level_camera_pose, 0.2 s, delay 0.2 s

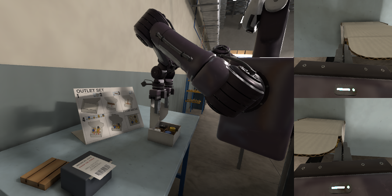R 142 213 938, 4 100 -2, 28 1 96, 2. L 72 213 789, 4 100 -2, 52 0 85, 2. Base. Camera 391, 1 18 98, 100 -8 0
R535553485504600498528501596002 L518553447504600498552500585002 B500500500

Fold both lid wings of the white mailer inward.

R536553490505600498477503597019 L514553444504600498587498549017
